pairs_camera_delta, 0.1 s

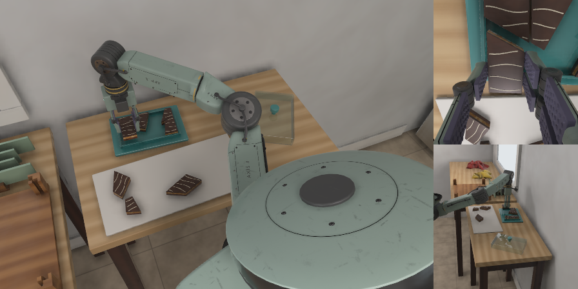R -275 -60 1081, -1 64 77, 94 -26 23, 41. Base. Camera 888, 2 -63 -78

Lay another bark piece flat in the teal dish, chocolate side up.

position x=-10 y=+1 z=+10 rotation rx=+0.5 ry=+0.2 rz=+1.1 grip=-2 | base forward=+0 left=+0 turn_left=+0.0
